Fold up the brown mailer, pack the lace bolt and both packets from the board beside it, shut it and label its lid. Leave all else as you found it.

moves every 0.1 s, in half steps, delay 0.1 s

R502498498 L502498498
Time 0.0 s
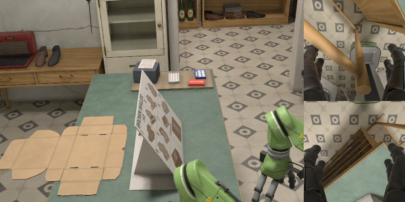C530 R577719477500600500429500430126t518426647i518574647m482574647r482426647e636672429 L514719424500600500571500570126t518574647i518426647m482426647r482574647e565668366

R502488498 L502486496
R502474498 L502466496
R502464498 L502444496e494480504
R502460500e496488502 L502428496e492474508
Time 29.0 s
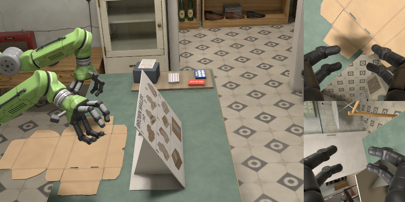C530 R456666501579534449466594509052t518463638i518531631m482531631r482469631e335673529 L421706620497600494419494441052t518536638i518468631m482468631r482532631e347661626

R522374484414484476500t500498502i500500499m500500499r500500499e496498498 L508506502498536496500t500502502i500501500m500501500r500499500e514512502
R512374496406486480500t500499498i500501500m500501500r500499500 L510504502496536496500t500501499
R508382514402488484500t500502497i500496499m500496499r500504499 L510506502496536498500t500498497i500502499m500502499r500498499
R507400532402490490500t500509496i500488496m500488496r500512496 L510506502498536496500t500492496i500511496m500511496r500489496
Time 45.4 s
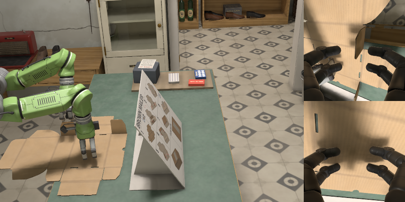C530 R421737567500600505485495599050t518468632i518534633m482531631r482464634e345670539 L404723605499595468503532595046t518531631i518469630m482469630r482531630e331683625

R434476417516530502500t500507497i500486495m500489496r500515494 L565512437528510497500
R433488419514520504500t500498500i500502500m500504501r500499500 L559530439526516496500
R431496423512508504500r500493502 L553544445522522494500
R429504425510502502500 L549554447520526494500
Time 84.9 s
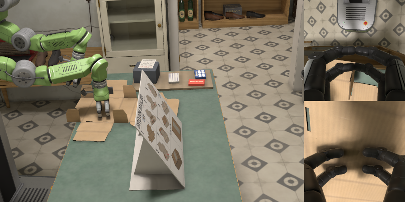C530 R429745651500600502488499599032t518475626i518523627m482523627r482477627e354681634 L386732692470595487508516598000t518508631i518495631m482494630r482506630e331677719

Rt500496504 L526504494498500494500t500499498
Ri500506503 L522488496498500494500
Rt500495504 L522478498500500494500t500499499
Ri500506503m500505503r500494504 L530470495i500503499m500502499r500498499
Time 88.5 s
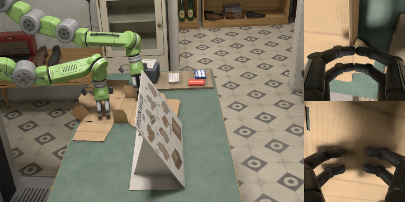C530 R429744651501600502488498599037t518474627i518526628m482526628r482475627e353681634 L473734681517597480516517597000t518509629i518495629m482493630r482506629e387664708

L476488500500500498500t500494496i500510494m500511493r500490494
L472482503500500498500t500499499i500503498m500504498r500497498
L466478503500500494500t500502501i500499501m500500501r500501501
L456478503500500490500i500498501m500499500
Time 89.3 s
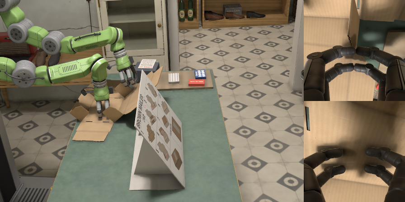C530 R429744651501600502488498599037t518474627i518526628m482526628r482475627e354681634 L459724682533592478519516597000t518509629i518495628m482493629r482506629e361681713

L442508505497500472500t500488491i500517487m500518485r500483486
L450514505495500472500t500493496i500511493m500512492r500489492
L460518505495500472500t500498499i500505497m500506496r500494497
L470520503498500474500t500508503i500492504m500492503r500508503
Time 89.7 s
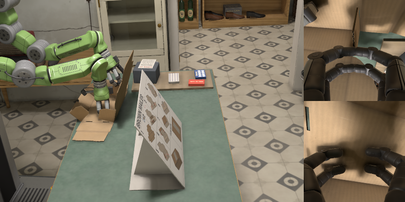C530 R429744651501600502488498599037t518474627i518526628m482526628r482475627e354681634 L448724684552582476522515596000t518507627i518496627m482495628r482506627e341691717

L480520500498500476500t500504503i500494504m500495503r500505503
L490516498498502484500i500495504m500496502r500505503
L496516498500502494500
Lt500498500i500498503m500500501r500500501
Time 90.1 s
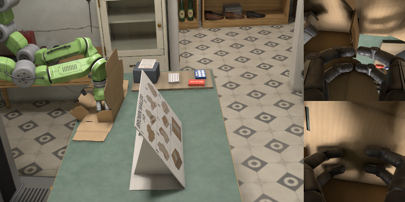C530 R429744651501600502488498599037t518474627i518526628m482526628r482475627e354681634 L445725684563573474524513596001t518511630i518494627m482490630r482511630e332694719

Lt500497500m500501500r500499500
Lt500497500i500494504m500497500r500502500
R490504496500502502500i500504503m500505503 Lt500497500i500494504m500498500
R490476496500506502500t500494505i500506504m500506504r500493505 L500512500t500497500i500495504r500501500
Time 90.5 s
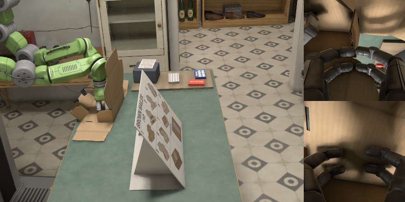C530 R429744651501600502488498599038t518473627i518527628m482526628r482474628e353681634 L445725684563573474524513596000t518508630i518493627m482489631r482512631e332694719

R496468496t500495504i500505503m500506503r500494504 Lt500498498i500502501m500506497r500494497
Ri500503502r500496502 Lt500494494i500510496m500515491r500485491
R496496500i500502501m500502501 Lt500489490i500517490m500521485r500479485
Lt500490493i500513493m500514491r500486491
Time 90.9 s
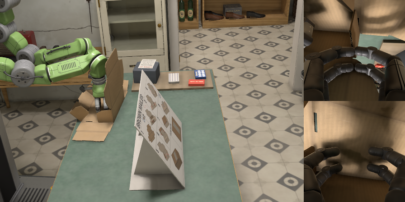C530 R428740651500600502491498600050t518467632i518533632m482533632r482467632e353680634 L445725684563573474524513596000t518506629i518494626m482494627r482506627e332694719

Lt500495497i500508498m500508496r500492496
Lt500499499i500502501m500502499r500498499
R500500500 Lt500502501i500498503m500498501r500502501
R502500502
hold
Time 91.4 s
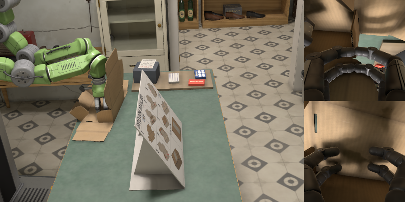C530 R428740651500600502491498600050t518467632i518533632m482534633r482467632e353680634 L445725684563573474524513596000t518508629i518494626m482493628r482507628e332694719

Lt500499500i500499503m500501500r500499500
Lt500493496i500507498m500509495r500491495
Lt500488492i500514493m500517489r500483489
R496494500500504500500t500504498i500496498m500496498r500504498 Lt500490493i500512494m500514491r500486491
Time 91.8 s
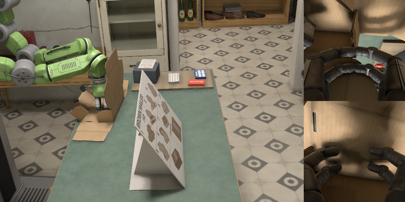C530 R429740651500600502490498600050t518467632i518533632m482534633r482467632e353679634 L445725684563573474524513596000t518506629i518495626m482494628r482506628e332694719

R494476498502510496500t500505498i500495498m500495498r500505498 Lt500495497i500507498m500508496r500492496
R490458498504516492500 Lt500499499i500501501m500502499r500498499
R488452496504520492500i500495500m500496500r500505500 Lt500501501i500497503m500498501r500502501
R488454496502520492500t500506500i500495500m500495500r500505500 Lt500501501
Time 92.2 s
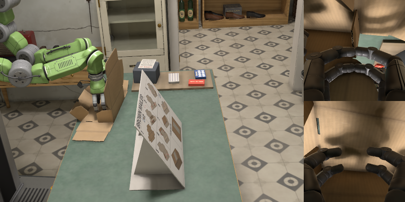C530 R427732651505600504501496600040t518472630i518528631m482529631r482472631e349679633 L445725684563573474524513596000t518507629i518494626m482493628r482507628e332694719

R488458492502520492500t500507500i500495500m500495500r500505500
R484460488502518492500t500504500i500495500m500495500r500505500 Lt500499500i500499503m500501500r500499500
R474462480502512490500t500501500i500495500m500495500r500505500 Lt500493495i500507498m500510494r500491494
R464466473500506486500t500501500i500495500m500495500r500505500 Lt500488491i500514492m500517488r500483488
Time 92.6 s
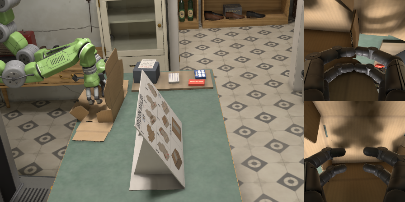C530 R423723648513599504514494599028t518478631i518522631m482522631r482478631e342680631 L445725684563573474524513596000t518507629i518494626m482494628r482506628e332694719

R457472465500502484500t500502500i500495500m500495500r500505500 Lt500489492i500513493m500515490r500485490
R455478463498500484500t500503500i500495500m500495500r500505500 Lt500494496i500508498m500509495r500491495
R451484463498498484500t500504500i500495500m500495500r500505500 Lt500499499i500502501m500502499r500498499
R449492463498500482500t500504500i500495500m500495500r500505500 Lt500502501i500497504m500497502r500503502
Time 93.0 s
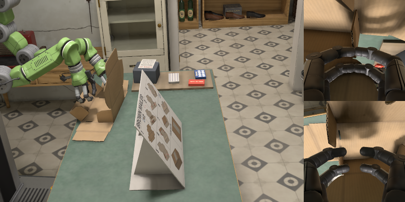C530 R414718640526597503513493599019t518481631i518516631m482517631r482484631e326684627 L445725684563573474524513596000t518506629i518495626m482494628r482506628e332694719

R447504469498500482500t500504500i500495500m500495500r500505500 Li500497503m500497501
R448520477498500484500t500504500i500495500m500495500r500505500
R448532485498500486500t500504500i500495500m500495500r500505500 Lt500499500i500498503m500501500r500500499
R462534491498500488500t500504500i500495500m500495500r500505500 Lt500493496i500507498m500510494r500491494
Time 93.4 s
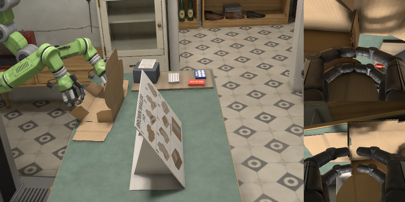C530 R403721635538592502513493599008t518486631i518510631m482511631r482490631e307690624 L445725684563573474524513596000t518508630i518494626m482492629r482508629e332694719

R500524494498500498500t500504500i500495500m500495500r500505500 Lt501488491i500514492m500517488r500483488
R536514493500500508500t500505500i500495500m500495500r500505500 Lt501489492i500513493m500514490r500485491
R548506493502500516500t500505500i500497500 L500512500t500494496i500507497m500508495r500492496
R546504493502500522500t500505500 Lt499499500i500502501m500502499r500498500
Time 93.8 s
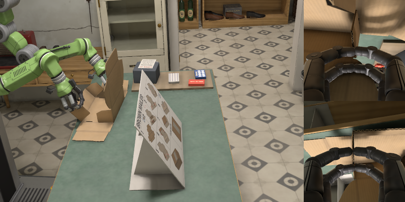C530 R407725633535594502513493599000t518491631i518506631m482507632r482494631e313690625 L445725684563573474524513596000t519506628i518495626m482494628r482506627e332694719

R546506493505500528500t500501499i500498499m500497498r500502499 Lt500502501i500497503m500497501r500503502
R546510493505500530500t500503497i500493496m500493495r500506495 Lt500502501m500497501
R546516493505500530500r500506496
R542518493504500526500m500493496r500506497 Lt500499500i500498503m500501500r500500499
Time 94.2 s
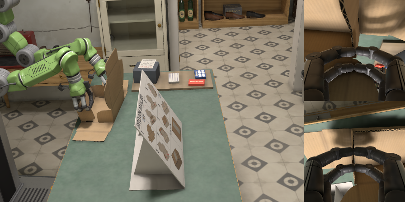C530 R417727632513599505514493599000t518492630i518506630m482506631r482494630e334683625 L445725684563573474524513596000t518508629i518494626m482492629r482508629e332694719

R532520495504500522500r500506497 Lt500493496i500506498m500510494r500491494
R522518498502500518500t500504498m500492496r500507496 Lt500488492i500513493m500517489r500483489
R516520498502500518500i500492497r500508496 Li500512494m500514491r500486491
R514522498502500516500t500506498i500491497m500491495r500509495 Lt500493496i500508497m500510495r500491495
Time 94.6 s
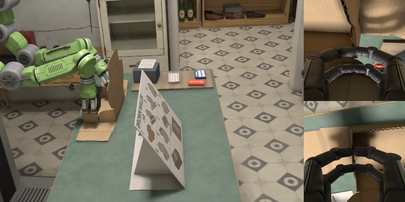C530 R422730631497600508515493599000t518491629i518506629m482506631r482494631e348677625 L445725684563573474524513596000t519506629i518495626m482494627r482505627e332694719

R508520500i500491497m500490495 Lt500488491i500516490m500517488r500484489
R502516500500500502500t500507497i500490496m500489494r500510494
Rm500489493r500511494 Li500516491m500517488r500483489
Rt500508496i500489494m500488492r500511493 Lt500487492
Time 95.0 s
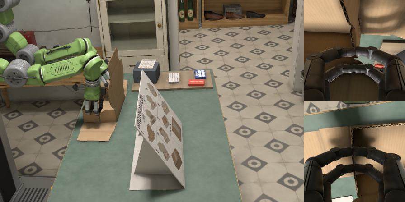C530 R423731631493599508515493599000t518491630i518505630m482505631r482495630e351675625 L445725684563573474524513596000t519506629i518495626m482495628r482506627e332694719

R502508500500500496500e494498500 Li500517491e496488500
R508500500500494490500t500509495i500487493m500487491r500513492 Li500517490m500518488r500483488
R514498498500490486500 Lt500486491
R514506498500494498500t500510494i500486492m500485490r500514491 Li500518489r500482488
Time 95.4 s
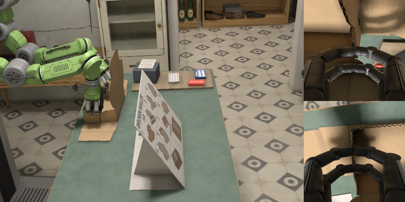C530 R424730631498600508511492599000t518491630i518505630m482505631r482495630e350675625 L445725684563573474524513596000t519506629i518495627m482495628r482505628e332693719

R512512500500498510500
Rt500511494i500484491m500484490r500516490 Lt500486490m500519487
Rm500483489
Rt500512493i500483490m500483488r500517489 Li500519488
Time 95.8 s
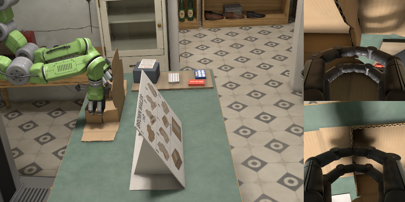C530 R426731630493599508510493599000t519491630i518505630m482505631r482495630e354673625 L445725684563573474524513596000t519506630i518495627m482495629r482505628e332693719

R500510502i500482489m500482487r500518488 Lr500481487
R498506502500500496500t500509495i500488493m500488492r500512492
R490496500500496488500t500502499i500497499m500497499r500503499
R476486500500492476500t500499500i500501500m500501500r500499500
R462476501499494468500t500498500m500501500r500499500
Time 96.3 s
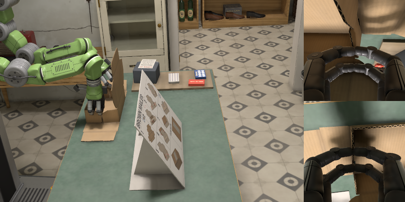C530 R424729630501600508506492600000t519490630i518506630m482506631r482494631e347677625 L445725684563573474524513596000t519506630i518495627m482495629r482505629e332693719

R450470501497498464500t500498500i500502500m500501499r500498499
R446470503497500464500t500497500i500502500m500502500
R444476503499500468500t500496500i500504500m500503500r500497500
R446484503499500470500t500498500i500505500m500505500r500495500
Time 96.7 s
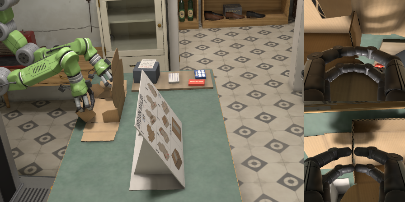C530 R414723631526596506503493600006t519487630i518509630m482509631r482492630e324685625 L445725684563573474524513596000t519506630i518495627m482495629r482505629e332693719

R456492503500500474500t500501500
R474496502t500501500
R492498500500500496500
R500498500
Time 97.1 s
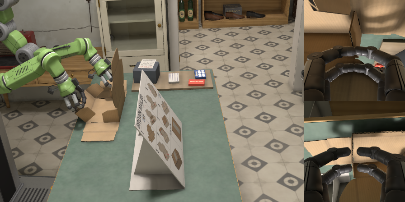C530 R408722631537593506502493600010t519487630i518512630m482512631r482487630e312687624 L445725684563573474524513596000t519506630i518495627m482495629r482505629e332693719

hold
R500500500t500505500i500496500m500495499r500504500
R508498498t500506500i500495500r500505500
R512498498m500495500
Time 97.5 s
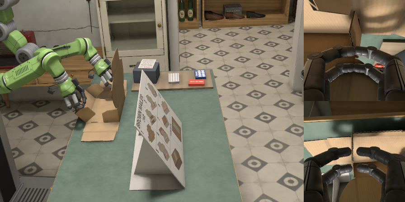C530 R409722631537593506502493600003t519491630i518510630m482509630r482490630e313687624 L445725684563573474524513596000t519506630i518495628m482495629r482505629e332693719

R510500500500498500500t500504500i500495500m500495500r500505500
R506504500t500503500i500496500r500505500
R508506500t500501499i500497498m500497498r500503498
R510508500t500502499i500496498m500496498r500504498
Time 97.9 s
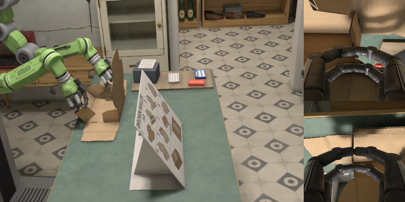C530 R411723631537593506502493600000t519494631i518507631m482506631r482493631e315687624 L445725684563573474524513596000t519506630i518495627m482495629r482505629e332693719

R510510500500500502500
R514510500500500506500t500502499m500496498
R524506500500500510500t500502499i500495498m500495498r500504498
R532508499500500518500t500502499i500494497m500494497r500505497
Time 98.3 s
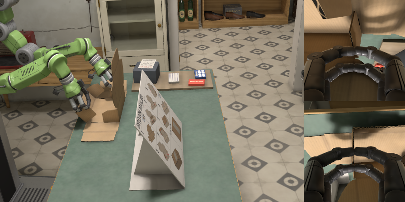C530 R415724631533594506502493600000t519494629i518506630m482506631r482494631e320687625 L445725684563573474524513596000t519506630i518495628m482495629r482505629e332693719

R540512497500500526500t500506496i500488492m500488492r500512492
R544516497501500530500t500508495i500485490m500485490r500515490
R544518497501500530500t500513492i500478484m500479484r500521484
R540520497500500526500m500478483
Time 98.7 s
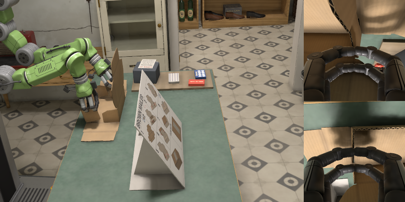C530 R423727630512599507503493600000t519495628i518506629m482505630r482494630e340679625 L445725684563573474524513596000t519506630i518495628m482495629r482505629e332693719

R530520497500500522500i500479485m500479484
R522518500500500518500t500511493i500481487m500481486r500519487
R518522500500500518500t500510494i500482488m500482487r500518488
R514524500502500516500t500511493i500480487m500480485r500520486
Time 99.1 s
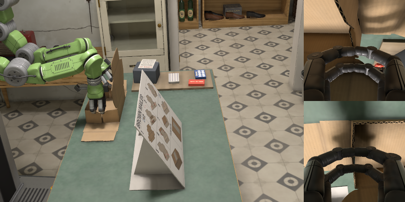C530 R429729630496600507504493600000t519496628i518506629m482505630r482494630e355672625 L445725684563573474524513596000t519506630i518495628m482495629r482505629e332692719

R506522500t500512493i500479486m500479484r500521485
R502520500500500502500t500512492 Lt500487491i500518489m500518487r500482488
Lt500489493i500514492m500515491r500486491
Lt500492495i500511494m500511493r500489494
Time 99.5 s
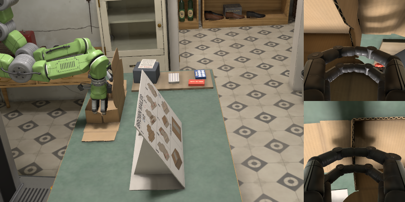C530 R429730630493599507504493600000t519495628i518505629m482505629r482494629e358670625 L445725684564573474524513596000t519506630i518495628m482495629r482505629e332693719

R500522500 Lt500493496i500508496m500509495r500492495
R500528500 Lt500503500i500498499m500499498r500501498
R500532500 L500508498t500516501i500483502m500483501r500517501
L502488498t500520501i500478503m500475501r500522502
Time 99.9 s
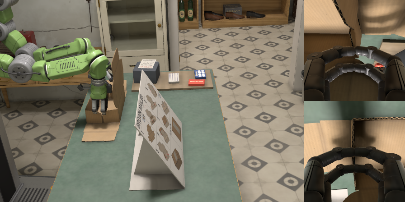C530 R429730630494600507504493600000t519496628i518506629m482505629r482494629e357671625 L444726684563573474524513596003t519511630i518492628m482491629r482509628e332693719

L504468504498500504500t500520502i500475503m500478502r500522502
L496472522494500518500i500486501r500513501
L487482540491500532500
L485488546489502538500i500499500
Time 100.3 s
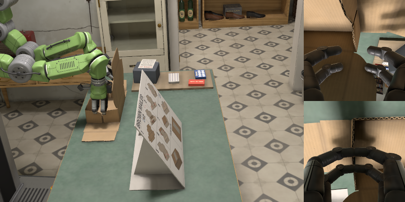C530 R429730630494600507504493600000t519496628i518506629m482505629r482494629e358671625 L441719689554579471522520595046t519531632i518469631m482470631r482530631e335690719

L487492548489502538500
L489500552491500538500t500500498
L489508556491502540500
L491522562493502540500
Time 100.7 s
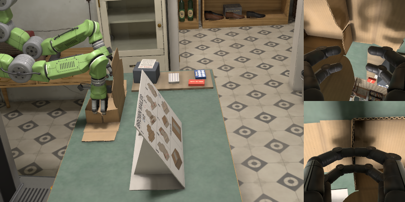C530 R429730630494600507504493600000t519496628i518506629m482505629r482495629e358671625 L437719700531588464516533593046t519531631i518469631m482469631r482531631e344684722

L495532568495502540500
L497538568495502542500
L499544560497502538500
L499564540500500526500
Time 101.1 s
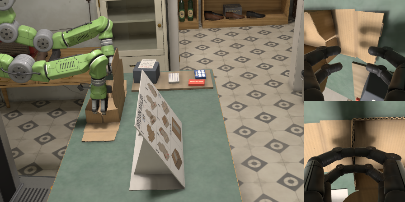C530 R429730630493600507504493600000t519495628i518505629m482505629r482494629e357671625 L434726715504591460507540591046t519531630i518469631m482469631r482531631e357677728

L500574522504500514500
R500532500 L502562506504500506500
L502540490500500502500
L501522470496500500500
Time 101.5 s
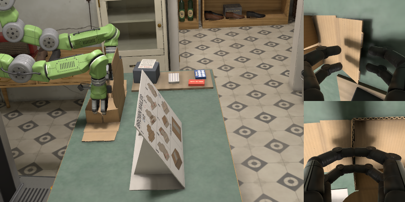C530 R429730630494600507504493600000t519495628i518505629m482505629r482495629e357671625 L433739717498592460504540592046t519531630i518469631m482469631r482531631e360679729

L503510456492500500500
L503500456486500500500
L503492462480498500500
L503488466480500500500
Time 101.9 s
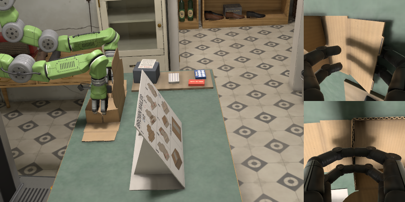C530 R429730630494600507504493600000t519495628i518505629m482505629r482495629e358671625 L433738708498587451504549587046t519531630i518469631m482469631r482531631e359680728

L503486472482500500500
L504486480
L504486486
L504478484r500499500
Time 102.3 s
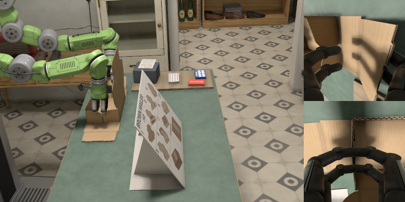C530 R429730630493600507504493600000t519495628i518505629m482505629r482495629e358671625 L433735704498583444504556583046t519532630i518469631m482469631r482532631e358679728

L502470480498500498500t499499500
L499464472494500496500
L499460464496500496500
L499460456504500496500
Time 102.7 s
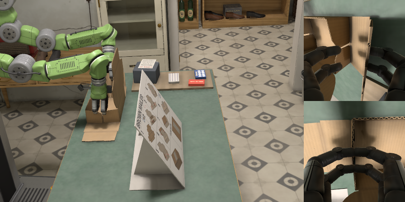C530 R430730630493600507504493600000t519495628i518505629m482505629r482495629e358671625 L432726699501582443505557582046t518532630i518469631m482469631r482532631e356678726

L499464446516500496500r500498499
L501472436528500495500t500498500
L501480430534498495500r500499500
L503492432536498497500
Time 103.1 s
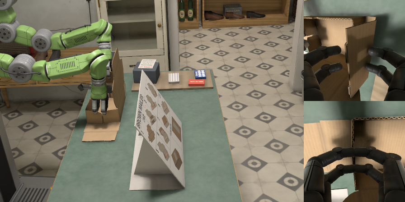C530 R430730630493600507504493600000t519495628i518505629m482505629r482495629e358670625 L431720686505591458507541591046t518531630i518469631m482469631r482530630e353676719

Re498508500 L503500440532498499500e511496458
L503502456522498500500t501499501r500501500
L504502474512498500500
L504502488
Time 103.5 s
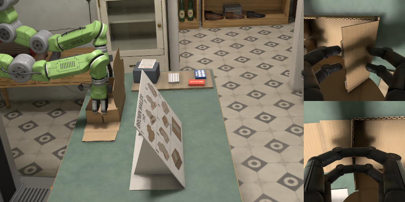C530 R430730630494600507504493600000t519495628i518505629m482505629r482495629e358670625 L431719678506597475506524597046t519531631i518469631m482469631r482531631e355675712

hold
Lt500498499
hold
L504500500
L504484506496500500500
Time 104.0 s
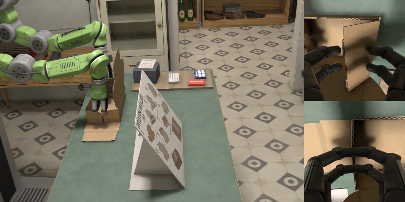C530 R430730630494600507504493600000t519495628i518505629m482505629r482495629e358670625 L431719677506597475506524597045t519531631i518469631m482469631r482531631e355675712

L504462514490500500500
L506440520486502502500
L509436532482502502500t500501500
L515468562474502498500
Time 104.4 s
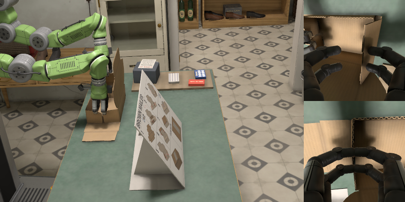C530 R430730630493600507504493600000t519495628i518505629m482505629r482495629e358670625 L431707682506594466507534594045t519530631i518469631m482469631r482531631e356670716

L522502590470504495500
L524520600468504493500
L524528596468504493500
R498528500 L524536584468504493500
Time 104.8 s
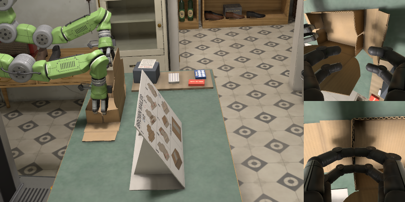C530 R430730630493600507504493600000t519495628i518505629m482505629r482495629e358670624 L435709702509583444512555583046t519531631i518469631m482469631r482531631e356673727

R498524500 L521544570468504493500
R498520500e498514500 L517554556468506493500e508508524
R498516500 L513564540472504493500
R498512500 L508580518482502496500
